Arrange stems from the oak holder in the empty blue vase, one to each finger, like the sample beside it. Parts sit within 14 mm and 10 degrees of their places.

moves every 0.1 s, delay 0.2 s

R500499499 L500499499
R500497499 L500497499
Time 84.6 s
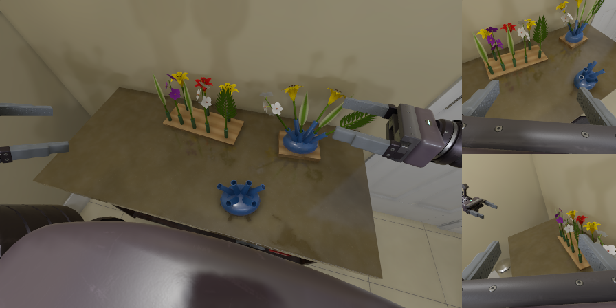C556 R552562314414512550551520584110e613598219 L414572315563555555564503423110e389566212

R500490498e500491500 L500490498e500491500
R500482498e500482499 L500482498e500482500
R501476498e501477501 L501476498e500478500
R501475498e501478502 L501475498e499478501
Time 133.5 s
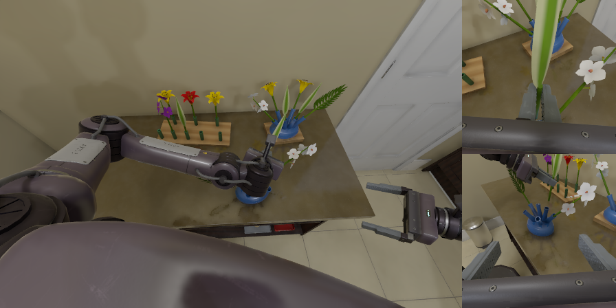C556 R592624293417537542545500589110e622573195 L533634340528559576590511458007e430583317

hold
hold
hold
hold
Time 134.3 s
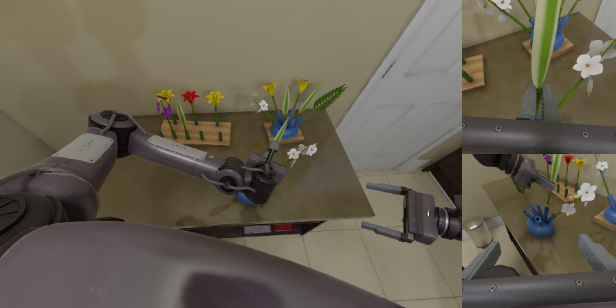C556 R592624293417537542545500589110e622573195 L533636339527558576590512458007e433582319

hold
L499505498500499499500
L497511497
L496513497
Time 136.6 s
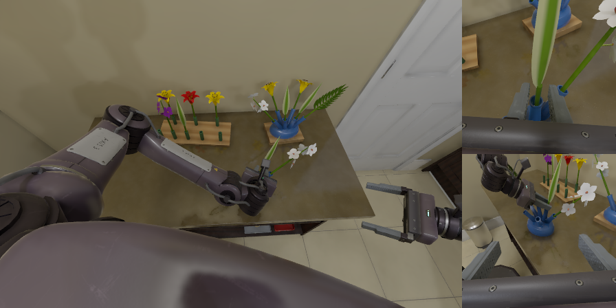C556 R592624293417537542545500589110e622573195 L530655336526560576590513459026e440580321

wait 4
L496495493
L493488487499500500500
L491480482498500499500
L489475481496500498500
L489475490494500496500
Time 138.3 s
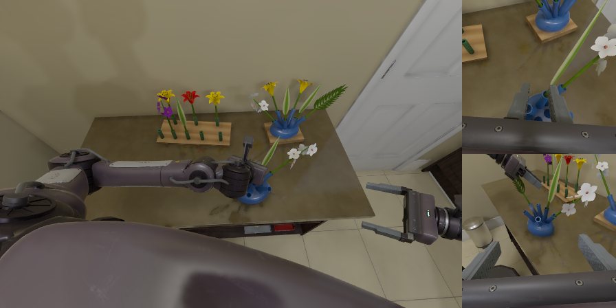C556 R592624293417537542545500589110e622573195 L520636334532571562591495459026e412597298

L474492523494495497500e527532460
L469494526494493498500e541530464
L463499529494491500500e541523474
L458503532496490501500e530512488
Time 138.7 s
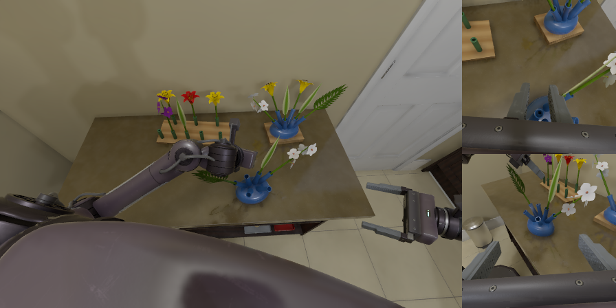C556 R592624293417537542545500589110e622573196 L511632343533576556593486465026e423617272

L455507533498488502500e502500502
L454510533500486503500e476490511
L455513533503485504500
L456516530504484505500
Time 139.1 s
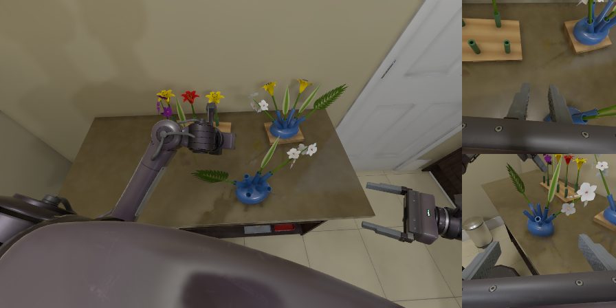C556 R592624293417537542545500589110e622573195 L492634356522580556597486481026e425618270

L459517528506484506500
L463517526507484506500
L465518523508484505500
L468518521509485505500
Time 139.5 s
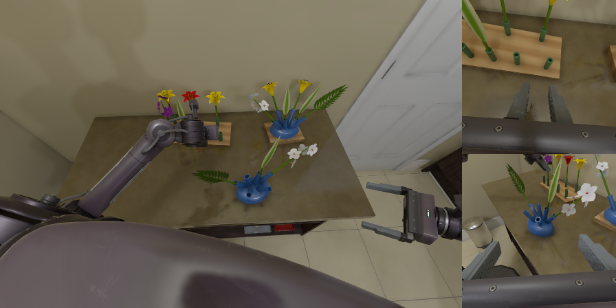C556 R592624293417537542545500589110e623573195 L475642370501577564600495504026e406604279

L469518520509485505500
L471517519509485504500
L475516516509486504500
L480514513508487503500
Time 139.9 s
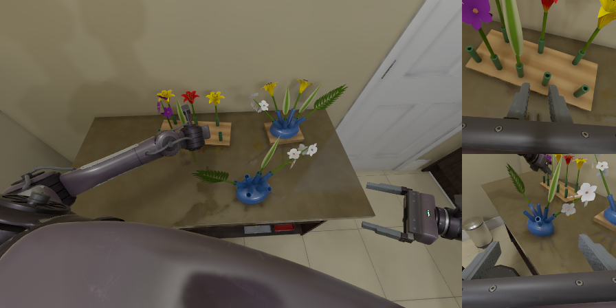C556 R592624293417537542545500589110e623573195 L461650380480567571596500527026e400592290

L486510510506490502500
L491507506504494501500
L495503502502497501500
hold
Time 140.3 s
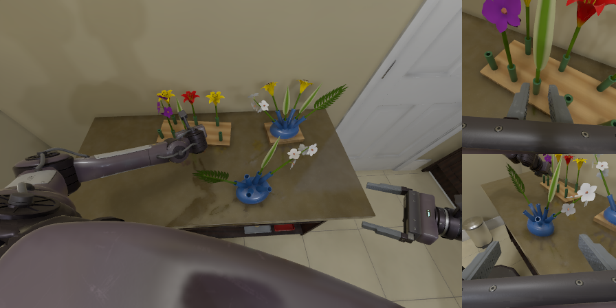C556 R592624293417537542545500589110e622573195 L453656385465558573590500544026e404590297

L500500499
L500500499
hold
hold
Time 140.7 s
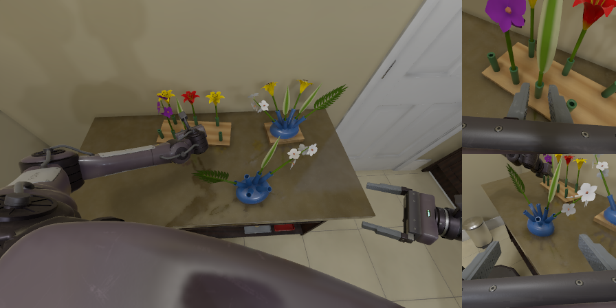C556 R592624293417537542545500589110e622573195 L453656386463558573589500545026e405590298

hold
L501499499
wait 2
L499500499
hold
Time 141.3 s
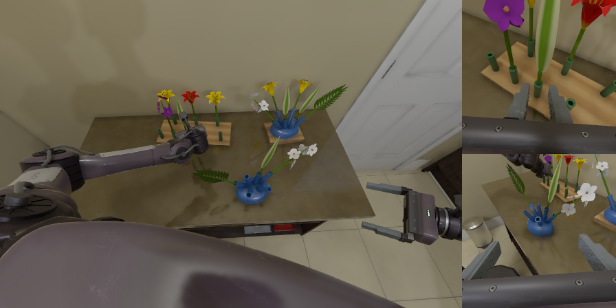C556 R592624293417537542545500589110e622573195 L453656386463558573589500545026e405590298

L498501501
L496504506
L493508510
L491511514500499499500
L491511516
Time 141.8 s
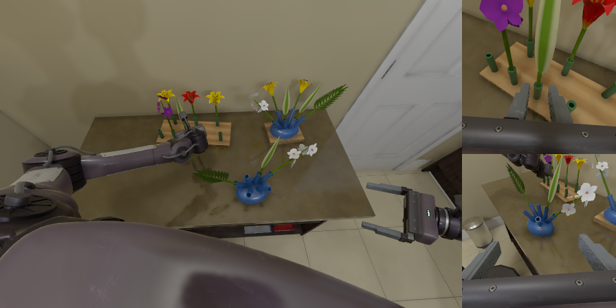C556 R592624293417537542545500589110e622573195 L452658389463558573589500545026e406591298

L492511514
L493508511
L495506507
L497503503
